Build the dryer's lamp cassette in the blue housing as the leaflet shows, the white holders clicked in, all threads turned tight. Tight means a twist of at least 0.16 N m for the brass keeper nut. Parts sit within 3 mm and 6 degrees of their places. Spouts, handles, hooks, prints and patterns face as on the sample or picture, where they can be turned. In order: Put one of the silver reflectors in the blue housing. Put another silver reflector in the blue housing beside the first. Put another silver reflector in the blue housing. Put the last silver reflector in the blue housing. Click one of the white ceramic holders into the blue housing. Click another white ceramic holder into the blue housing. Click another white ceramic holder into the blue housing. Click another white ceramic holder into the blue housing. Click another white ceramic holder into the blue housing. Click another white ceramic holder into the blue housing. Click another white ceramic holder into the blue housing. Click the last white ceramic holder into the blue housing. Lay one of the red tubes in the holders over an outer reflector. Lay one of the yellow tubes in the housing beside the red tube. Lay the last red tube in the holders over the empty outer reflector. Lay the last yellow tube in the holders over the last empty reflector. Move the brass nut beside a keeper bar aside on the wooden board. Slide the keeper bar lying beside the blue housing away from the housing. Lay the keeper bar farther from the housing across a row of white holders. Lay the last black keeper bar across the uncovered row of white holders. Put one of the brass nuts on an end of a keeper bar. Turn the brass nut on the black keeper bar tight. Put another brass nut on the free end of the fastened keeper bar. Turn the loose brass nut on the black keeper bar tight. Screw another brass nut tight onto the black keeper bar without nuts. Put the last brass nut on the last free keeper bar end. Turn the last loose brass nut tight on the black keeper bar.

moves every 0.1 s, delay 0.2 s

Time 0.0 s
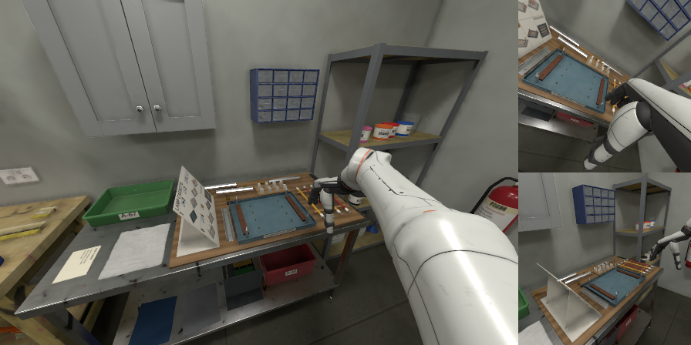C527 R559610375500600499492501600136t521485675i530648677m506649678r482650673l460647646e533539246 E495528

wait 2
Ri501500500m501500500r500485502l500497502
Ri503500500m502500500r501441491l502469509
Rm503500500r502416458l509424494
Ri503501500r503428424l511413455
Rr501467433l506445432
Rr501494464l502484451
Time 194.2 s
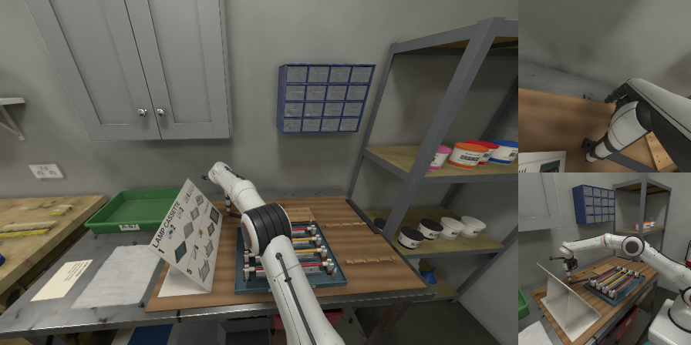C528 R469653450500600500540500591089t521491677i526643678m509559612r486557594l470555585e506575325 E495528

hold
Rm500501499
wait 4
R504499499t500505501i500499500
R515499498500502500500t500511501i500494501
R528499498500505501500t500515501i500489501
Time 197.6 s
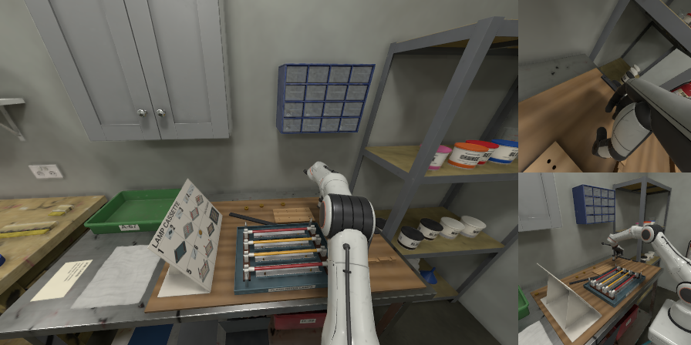C528 R603656441499600500594501533024t524535655i524599656m509562606r486557594l470555585e552569326 E495528

R552501496501509499500
R552501495501509499500
R551501495500509499500
R541506497500508499500
R528510498500505499500
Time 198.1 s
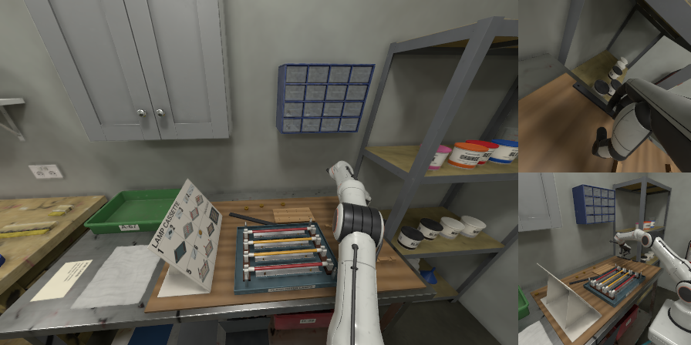C528 R632657439499600500599501517024t524535655i524599656m509562606r486557594l470555585e564581332 E495528

R514506498500502499500
R504500499501501499500
hold
hold
hold
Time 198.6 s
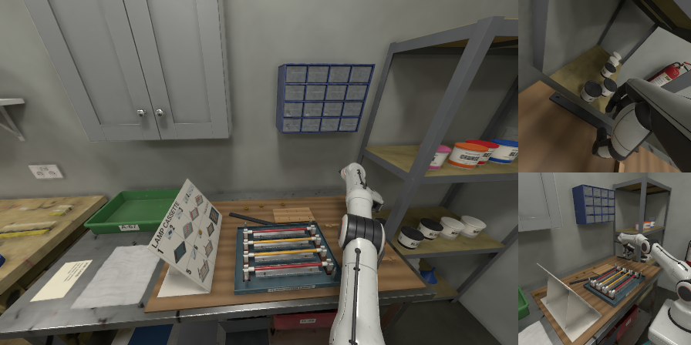C528 R645660438499600500600501508024t524535655i524599656m509562606r486557594l470555585e571593335 E495528

R499499499
R498499499
hold
R498498499
hold
hold
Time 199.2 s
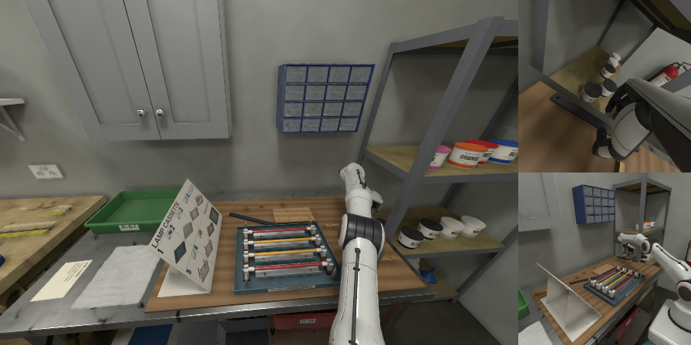C528 R645660438500600500600500508024t524535655i524599656m509562606r486557594l470555585e571592335 E495528

hold
R500506501t500505500i500495500
R500512502t500503499i500498499m500500499r500500499l500500499
R499515502t500502500i500498500m500500499r499500500l501500500
R499512501500499500500t500499500i500499500l501500500
R499507499t500502499i501496499m500500498r500500499l500500499
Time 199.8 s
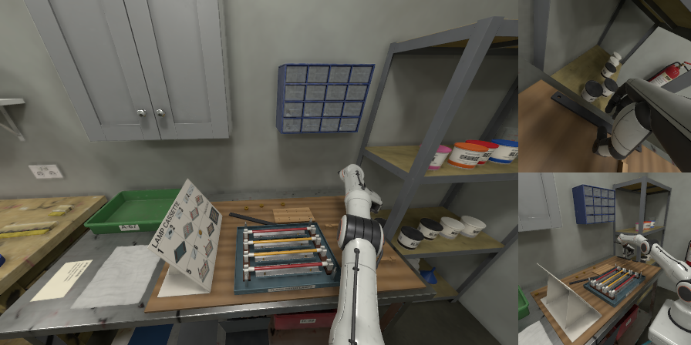C528 R645663439500600500600500508020t524538655i524596656m509562605r486557593l470555585e571594336 E495528

Rt500499500i500499500m500500501r500500501l499500500
Rt500502499i500497499m500500499r500500499l500500499
Rt500501501i500500501m500500502r500500501l501500501
R500499499t500502500i500498500m500500501r500500499l501500500
Rt500504501i500496501r500500501
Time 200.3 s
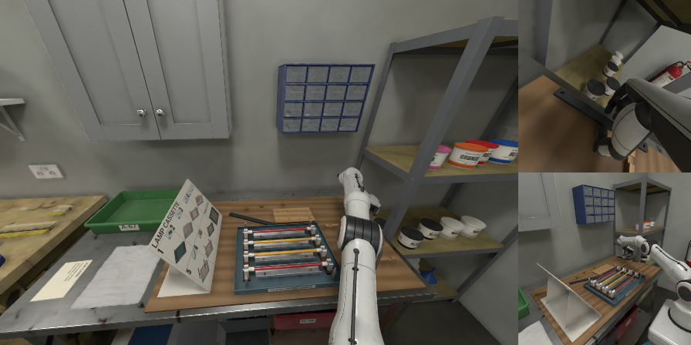C528 R645667439500600500600500509018t524539654i524594656m509562604r486557593l469555584e571595337 E495528

Rt500504500i500495500
Ri500495500
Rt501503500i501495500
Rt500502500i500495500
Rt500502500i501495500
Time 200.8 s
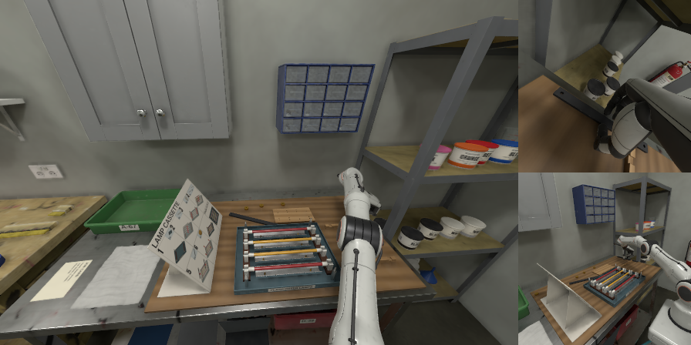C528 R645667439500600500600500509011t524543654i525589657m509562605r486557594l470555584e571595337 E495528

Rt500503500i501494500
Rt500503500i501494500
Rt500499500i500499499
Rt500503498i500497497m500500498r500500498l500500499
Rm500500497r500500497l500501498
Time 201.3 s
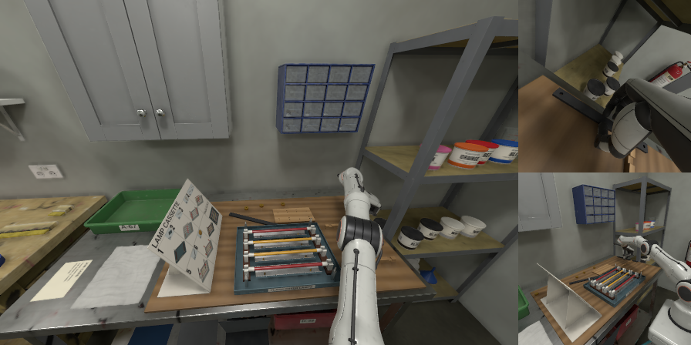C528 R645667439500600500600500509005t524545655i526583658m509562605r486557594l470555584e571595337 E495528

Rt501505498i501495498m500500496r500501496l500501497
Rm500500497
Rt501505499m500500497r500501498l501500498
Rt500506498r500500498l501500498
Rt500507498i500494498m500500498r500500498
R499498499
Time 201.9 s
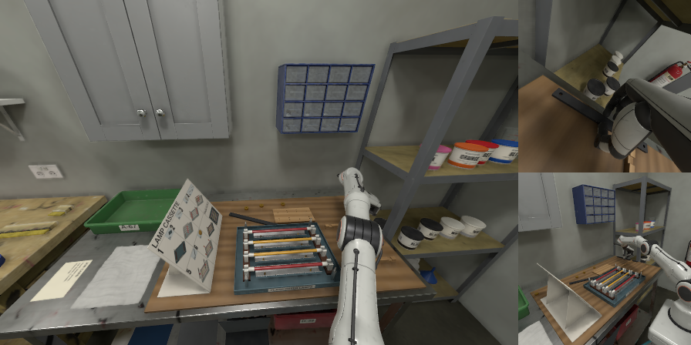C528 R645667439500600500600500509005t525545655i526583657m509562600r486558589l470556581e571595337 E495528

R499495499t501508497i501493497m500500498r500501498l500501498
R499491498
R496481496t501510496i501491496m500501497r500501497l500501498
R491474492
R482476486t501511495i502490495m500501498l501500499
R474481480
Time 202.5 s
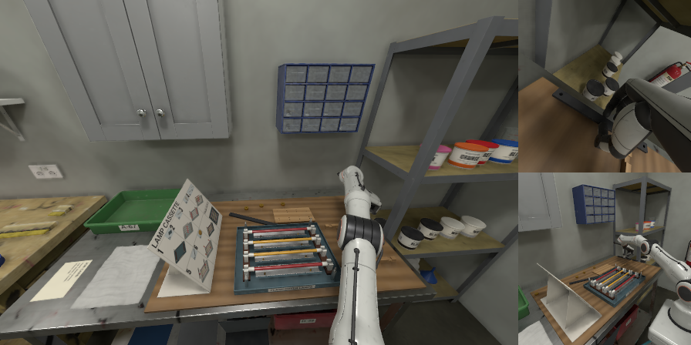C528 R645663439500600500600500509005t524546655i525583657m509562597r486559586l469557578e570593336 E495528

R468485475500501500500t501512495i502489494m500500498r500501498l500500498
R464487471
R461489469t502513494i502488493m500500498r499501498
R460490468
R460491468t502515493i503486493m500500498r499501498l501501499
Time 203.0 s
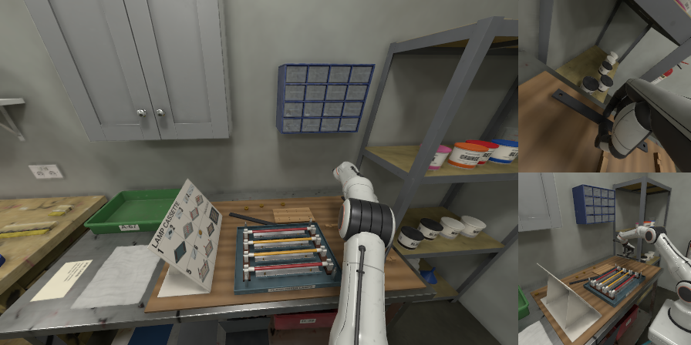C528 R628653426500600501600500508006t524546655i525583657m509563594r486559583l469558575e559565321 E495528

R459492468
R461492469498501501500
R461491468t502516493i502485492m500501498r500501498l500501499
R460491468
R460491469t502517492m500501498l500500498
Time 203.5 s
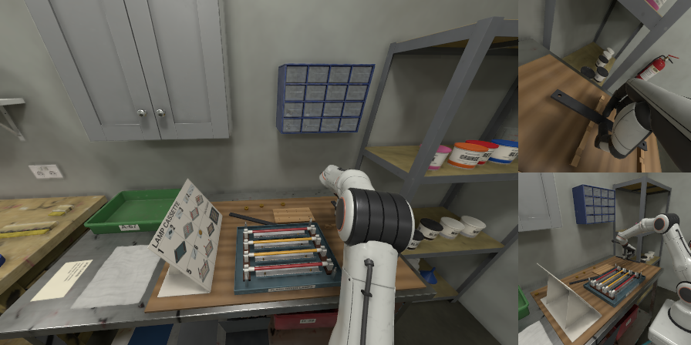C528 R609649411501600501600499508005t524546655i526582658m509563592r485560582l469559574e550552307 E495528

R461492469
R461492469
R461492469
R460492469
R463495471499501501500
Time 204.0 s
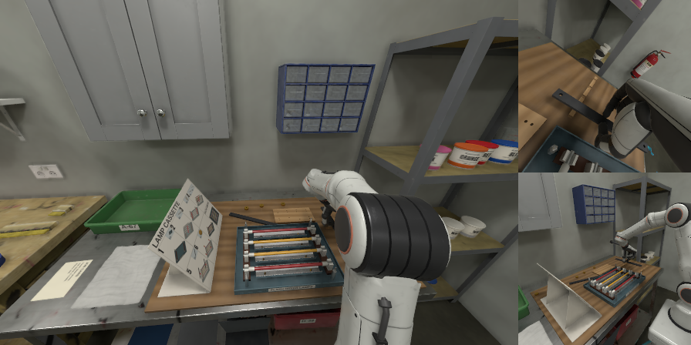C528 R587645394501600501600499507006t524546655i525583658m509564590r485561580l469559572e542543290 E495528

R472501477
R482505486
R492503495498500502500
hold
R501499500
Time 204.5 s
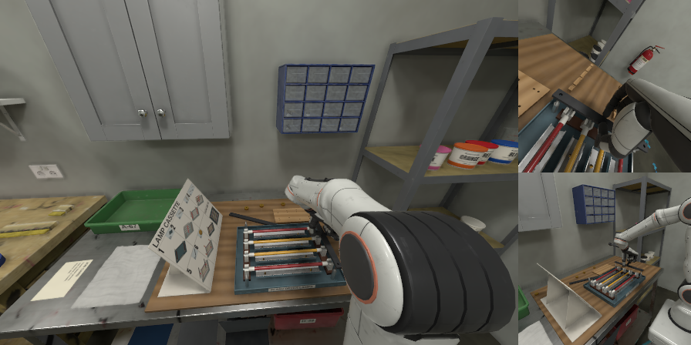C527 R570644381501600501600499507006t524546655i525583658m509564589r485561580l469559572e538539278 E495528

hold
hold
hold
R501499500
hold
hold
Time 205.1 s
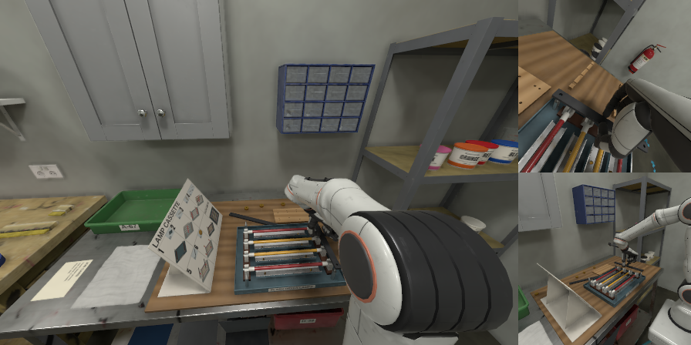C528 R570645380500600499600500507006t524546655i525583658m509564589r485561580l469559572e538539278 E495528

hold
R500502500
R500506500
R500508499
R500506499501500500500
R500503499
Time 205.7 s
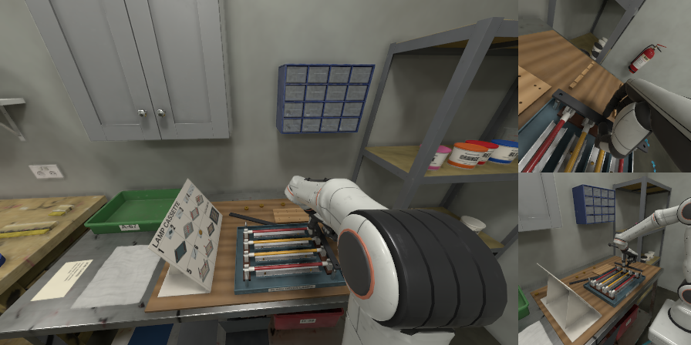C528 R570646381500600499600500507006t524546655i525583658m509564589r485561580l469559572e538540279 E495528

hold
hold
R500502500
R500506500
R500508499
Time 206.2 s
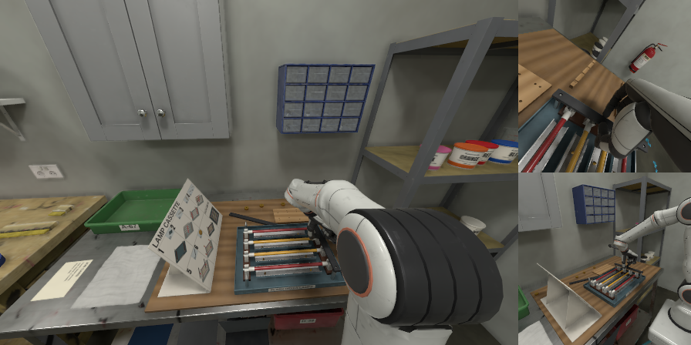C528 R570648381500600500600500507006t524546655i525583658m509564589r485561580l469559572e538540280 E495528

R501506499
R501503499
hold
hold
R500500499t501509496i501492496
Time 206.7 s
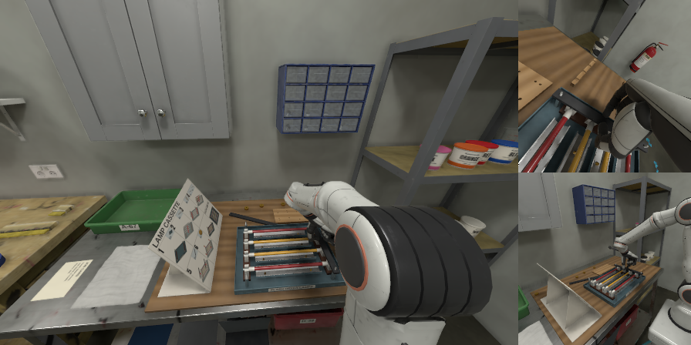C528 R570651381500600500600500507006t524546655i525582657m509564589r485561580l469559572e538540281 E495528

Rt500501500i500499500
Rt500499500i500501500
Rt500498500i500502500
Rt500497500i500503500
Rt500496500i499504500
Rt500492499i499510499m500498506r500499502l501498504
Rt500494499i499509499m500499508r501495505
Rt500498499m500500508r500497509l501498508
Rt500501500m500500509r500499505l501499507
